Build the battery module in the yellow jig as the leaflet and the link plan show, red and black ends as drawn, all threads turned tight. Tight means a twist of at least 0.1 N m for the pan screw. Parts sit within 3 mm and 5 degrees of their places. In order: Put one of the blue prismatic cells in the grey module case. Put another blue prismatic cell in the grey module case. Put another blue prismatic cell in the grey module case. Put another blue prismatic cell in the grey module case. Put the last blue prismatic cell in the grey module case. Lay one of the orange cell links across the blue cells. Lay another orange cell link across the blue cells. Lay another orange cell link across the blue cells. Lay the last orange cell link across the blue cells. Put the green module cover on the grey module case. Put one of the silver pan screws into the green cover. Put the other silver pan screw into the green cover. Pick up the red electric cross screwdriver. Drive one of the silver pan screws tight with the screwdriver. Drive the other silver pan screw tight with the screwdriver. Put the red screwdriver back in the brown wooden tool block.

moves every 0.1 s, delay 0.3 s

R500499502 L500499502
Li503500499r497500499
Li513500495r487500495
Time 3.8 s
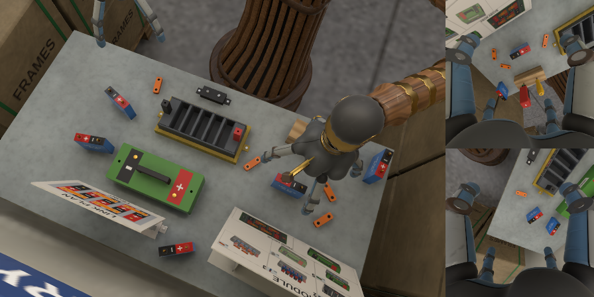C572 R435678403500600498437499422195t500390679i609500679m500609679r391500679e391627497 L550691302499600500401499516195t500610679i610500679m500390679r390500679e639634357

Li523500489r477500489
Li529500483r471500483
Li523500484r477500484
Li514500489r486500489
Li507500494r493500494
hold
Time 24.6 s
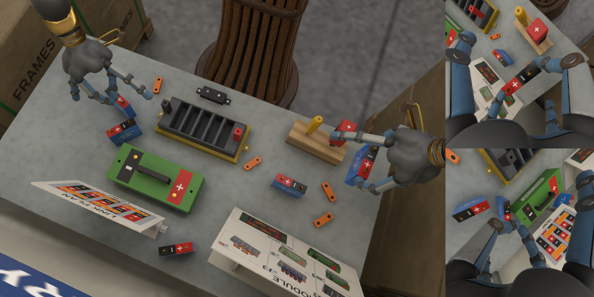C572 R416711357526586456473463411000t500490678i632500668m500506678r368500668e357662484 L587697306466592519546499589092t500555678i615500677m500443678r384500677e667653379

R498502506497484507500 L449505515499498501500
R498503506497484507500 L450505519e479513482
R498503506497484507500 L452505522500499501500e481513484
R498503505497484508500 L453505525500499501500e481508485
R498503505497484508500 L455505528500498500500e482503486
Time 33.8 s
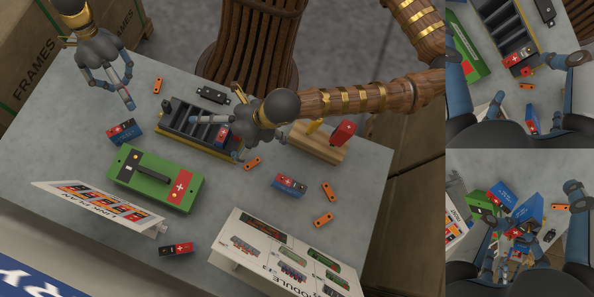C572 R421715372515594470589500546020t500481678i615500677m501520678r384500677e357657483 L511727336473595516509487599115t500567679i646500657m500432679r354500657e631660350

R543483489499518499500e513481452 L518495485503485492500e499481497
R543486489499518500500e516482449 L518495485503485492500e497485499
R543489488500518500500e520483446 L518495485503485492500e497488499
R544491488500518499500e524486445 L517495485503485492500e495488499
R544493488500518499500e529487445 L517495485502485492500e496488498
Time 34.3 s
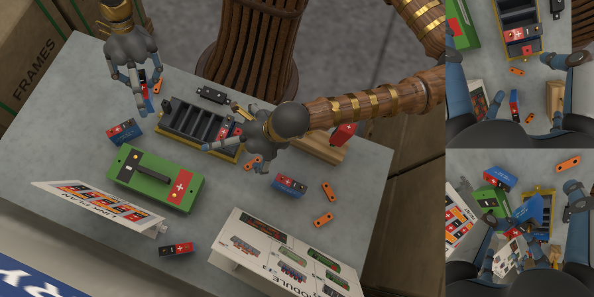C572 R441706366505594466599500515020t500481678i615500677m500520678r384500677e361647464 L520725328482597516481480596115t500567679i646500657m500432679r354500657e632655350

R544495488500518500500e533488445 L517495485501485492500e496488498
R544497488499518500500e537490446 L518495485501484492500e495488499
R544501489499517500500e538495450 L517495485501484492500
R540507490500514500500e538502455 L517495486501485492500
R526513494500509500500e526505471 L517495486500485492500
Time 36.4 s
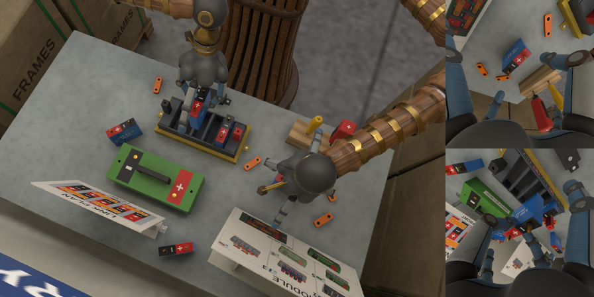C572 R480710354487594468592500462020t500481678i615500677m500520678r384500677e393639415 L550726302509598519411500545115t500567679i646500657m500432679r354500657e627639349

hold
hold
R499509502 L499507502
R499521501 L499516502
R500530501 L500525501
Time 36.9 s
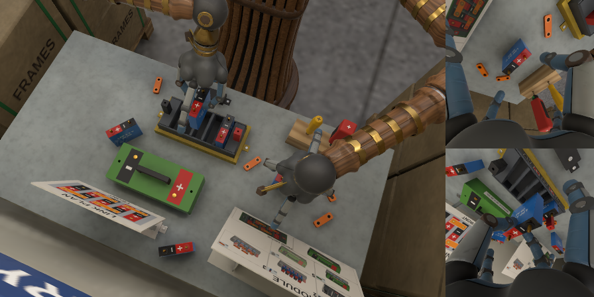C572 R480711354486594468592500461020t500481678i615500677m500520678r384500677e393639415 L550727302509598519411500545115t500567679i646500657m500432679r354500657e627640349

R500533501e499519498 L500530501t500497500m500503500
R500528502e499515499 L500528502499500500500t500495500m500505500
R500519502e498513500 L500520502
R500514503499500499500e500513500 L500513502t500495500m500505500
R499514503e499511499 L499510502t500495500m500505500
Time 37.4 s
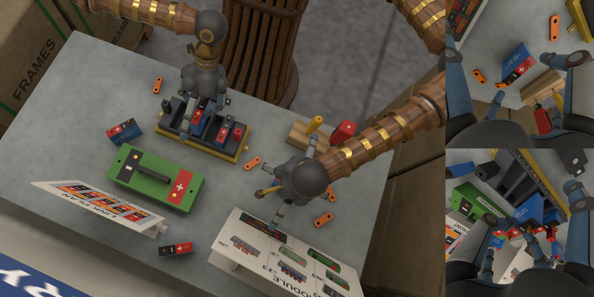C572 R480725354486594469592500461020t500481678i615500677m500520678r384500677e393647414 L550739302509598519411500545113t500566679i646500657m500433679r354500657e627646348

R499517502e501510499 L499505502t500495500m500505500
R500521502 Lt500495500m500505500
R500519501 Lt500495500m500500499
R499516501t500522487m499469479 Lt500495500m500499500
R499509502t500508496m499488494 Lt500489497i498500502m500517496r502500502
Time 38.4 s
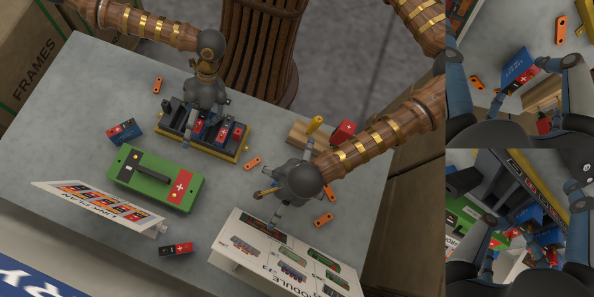C572 R480742354487594468592499461024t500479678i615500677m500522679r384500677e393658413 L550745302509598518411500545093t500555679i642500662m500442678r358500661e626650348

Rt500494500i518500491m500506500r484500492 Li492500505r508500505
Ri520500489r483500491 Li492500505r508500505
Rt500498501i516500490r484500490 Lr508500505
Ri514500489r485500489 Li493500504r508500505
Ri511500491r487500490 Li493500504r508500505
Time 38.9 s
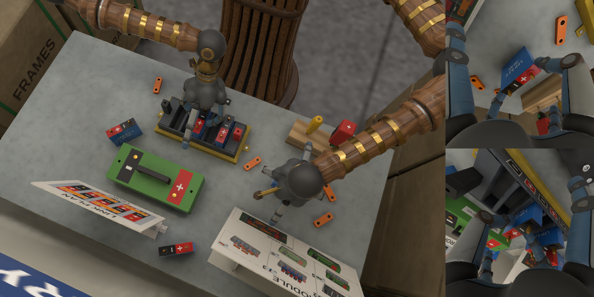C572 R480742354487594468592499461036t500472678i630500670m500528678r371500671e393658413 L550745302509598518411500545092t500554678i628500671m500442678r370500669e626650348

Lr509500504
Ri504500497
Rr498500498 Li498500501r505500502
Ri501500499
hold
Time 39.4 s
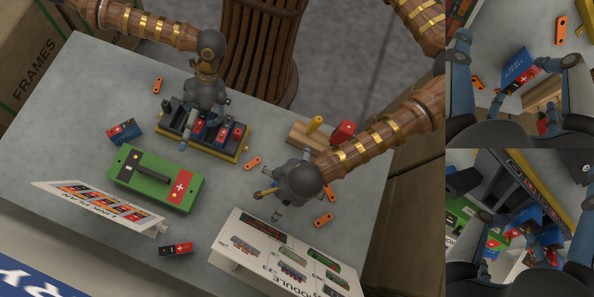C572 R480742354487594468592499461038t500471679i644500659m500529678r355500659e393658413 L550745302509598518411500545092t500554678i621500675m500442678r381500676e626650348

hold
L500497501
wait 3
R499489501
R498478501t500496500m500504500
R494469500499504498500t500493500m500507500e494485504
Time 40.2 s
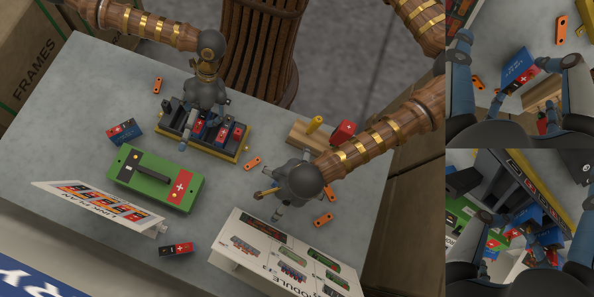C572 R480742354487594468592499461038t500471679i646500657m500529678r354500657e393658413 L550745302509598518411500545092t500554678i620500676m500442678r384500677e626650348

R489465498498509496500t500497500m500503500
R485472497497513494500t500494500m500506500
R483482497496516493500t500497500
R482487496496517492500t500491500m500509500e487505514
R482490496496516492500t500498500m500503500e487504515
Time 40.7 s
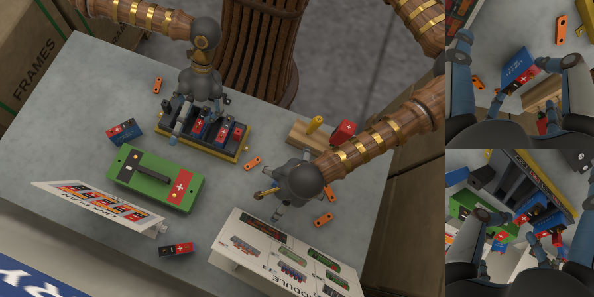C572 R477728353488594467588494453047t500466679i646500657m500533678r354500657e390652416 L550745302509598518411500545092t500554678i620500676m500442678r384500677e626650348

R482492496496516492500t500493500m500507500
R481493496497516492500t500497500m500503500
R480494495497516492500t500492500m500509500
R480495495497516492500t500497500m500503500
R480496496497516491500t500493500m500507500
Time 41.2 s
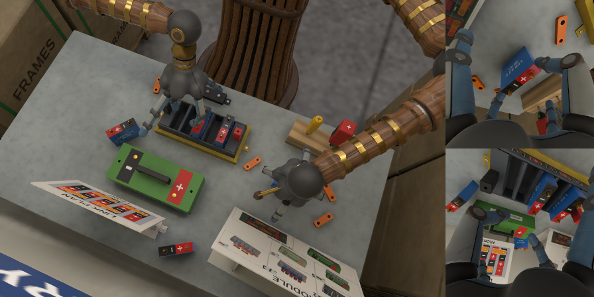C572 R467722350491593464567478429064t500458679i646500657m500541678r354500657e382654424 L550745302509598518411500545092t500554678i620500676m501442679r384500677e626650348

R480496496497516491500t500490500m500510500 L499496501
R480497496497517492500t500485500m500516500e491512515 L499488501i499500500m498547481
R480497495497516492500t500483500m500518500e492509514 L499477502500501500500
R480497495497516492500 L496465504500504500500e495482499
R480498496497516491500 L492455507500508500500i497500501m500548481e493477499
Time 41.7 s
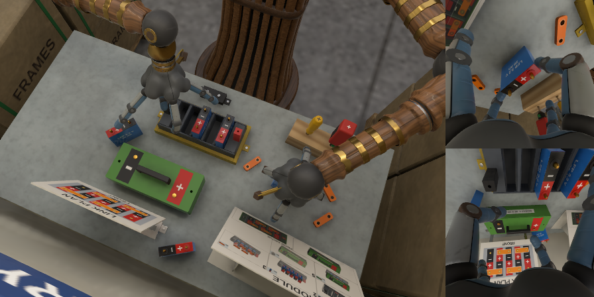C572 R456720346495592462536466413086t500447679i646500657m500552678r354500657e376662434 L550745302509598518411500545092t500554678i620500676m501442679r384500677e626650348

R480498496497516491500 L485453511500513500500e489476498
R479498496497516491500 L480459515500516500500e484479496
R480498495498515491500 L476465519500518499500e481483495
R480498495498515491500 L473471521500518499500e478486494
R480498495498516491500 L469476523501518500500e475489493
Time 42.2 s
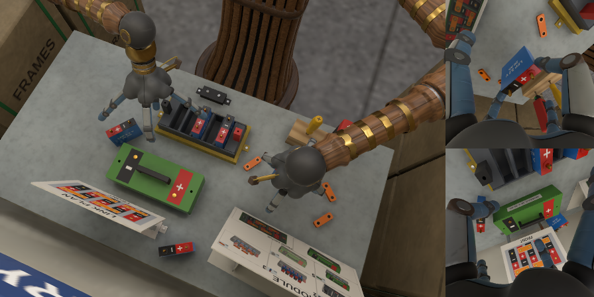C572 R445719343498591458501458409115t500432679i646500657m500567678r354500657e371668442 L545725305511598516419500558092t500554678i616500677m500442679r385500677e626639348

R480498496498516491500 L468481525501518500500e475492493
R481498496498516490500 L467484526500519500500e471495492
R480497495498516490500 L466487527500519500500e470497492
R480498495498515491500 L465490527500518500500e468499492
R481498495498515491500 L465492527500518500500e467499493
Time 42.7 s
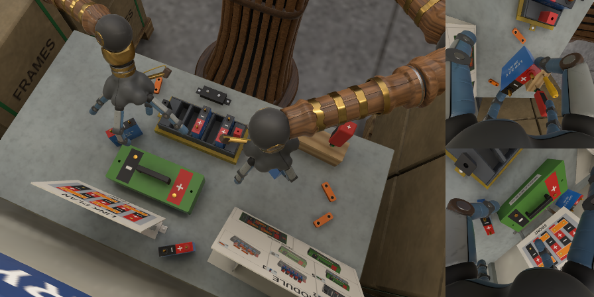C572 R434719339502590456466459415115t500432679i646500657m500567678r354500657e369675449 L529712316517598511444500583092t500554678i616500677m500442679r385500677e616631346

R481498495498516490500 L466495527501518500500e467499494
R481498495499515490500 L466496527501518500500e465501494
R481497495499515490500 L466497527500518500500e464502495
R481498496499515490500 L465499528500518500500e464503496
R479498495499515490500 L466499528500518501500e464505497
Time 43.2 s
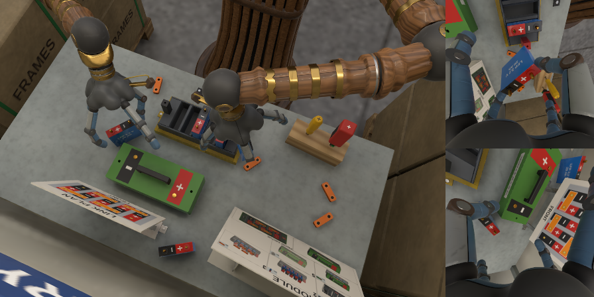C572 R422717335506588453432469433115t500432679i646500657m500567678r354500657e368684456 L507708332521598504481500598092t500554678i616500677m500442679r385500677e596629341

R478497494499514491500 L466499527500518501500e465505498
R478497494499510494500 L466500527500518501500e462504500
R481497494499505497500 L466500527500518500500e460502502
R490498497500502499500 L465500528500517500500e460504503
L466499528500515501500e462505504
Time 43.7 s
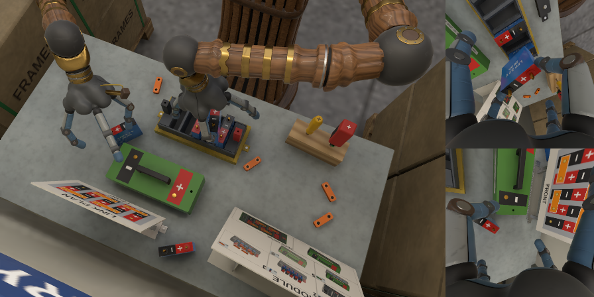C572 R410717331509586450413482454115t500432679i646500657m500567678r354500657e369689459 L487709346521598496516500599092t500554678i616500677m500442679r385500677e576630340

L473499523500509501500e470505504
L481499516500504501500e477503504
R502499500 L491498508
hold
hold
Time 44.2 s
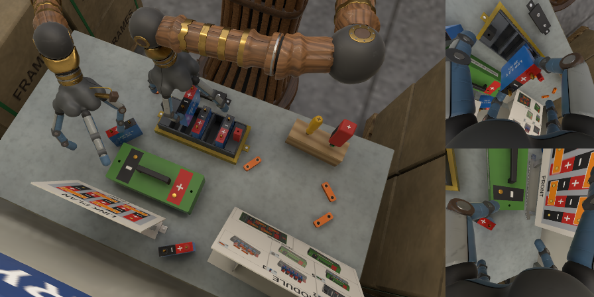C572 R407716330509586450412483456115t500432679i646500657m500567678r354500657e369689459 L471710358520598492538500593092t500554678i616500677m500442679r385500677e560631342

hold
hold
L501498501
R502498501 L502499501
L503499500
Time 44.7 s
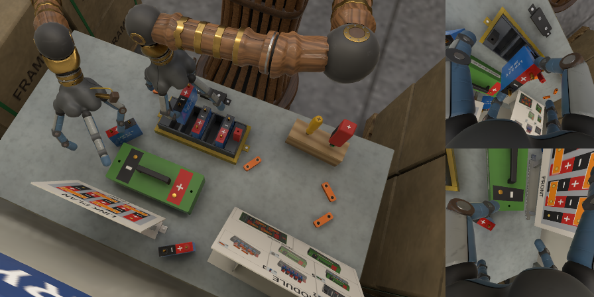C572 R407717330509586450412483455115t500432679i646500657m500567678r354500657e369689459 L469710359519598492538500592092t500554678i616500677m500442679r385500677e557631342

R503498500
L502498501
hold
hold
L501509501
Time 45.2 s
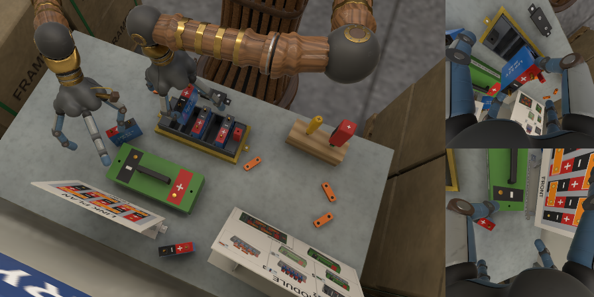C572 R407716330509586450412483455115t500432679i646500657m500567678r354500657e369688458 L470710359519598492538500592092t500554678i616500677m500442679r385500677e558631342

L502521501
L503530500e499518497
L503533500e497518498
L502528501e498518498
L501520501e497514499
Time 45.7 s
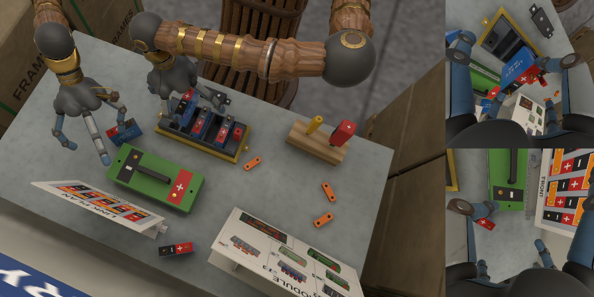C572 R407716330509586450412483456115t500432679i646500657m500567678r354500657e369688458 L470719358519598492538500592092t500554678i616500677m500442679r385500677e557636341

L501514501e499510499
L502513501e499511499
L502517501e499513499
L501520501e496512500
L501519501
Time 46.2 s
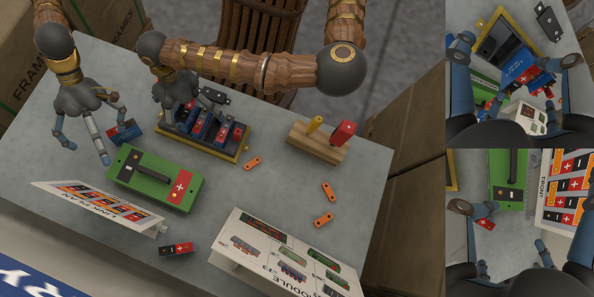C572 R407716330509586450412483456115t500432679i646500657m500567678r354500657e369689458 L470731359519598492538500592092t500554678i616500677m500442679r385500677e556642341

L501517500t500476492m499537488
L501509501t500492498m500513498
Lt500501500m500499500
L502501501t500501500
Lt500502500m501499500
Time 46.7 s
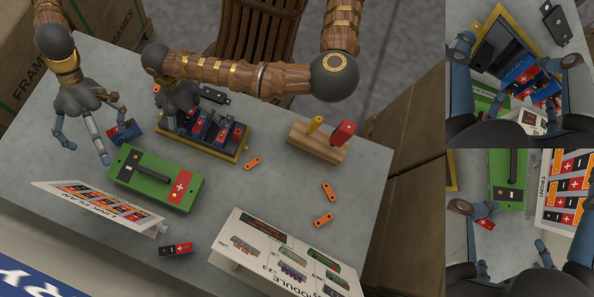C572 R407716330509586450412483455115t500432679i646500657m500567678r354500657e369688458 L470742358519598492538500592093t500555678i616500677m499441679r385500677e555649340

Lt500502500m501499500
Lt500507500i505500497m500496500r494500497
Lt500508500i516500491m500494500r482500491
Li521500488m500495500r480500489
Li520500488m500499500r481500488
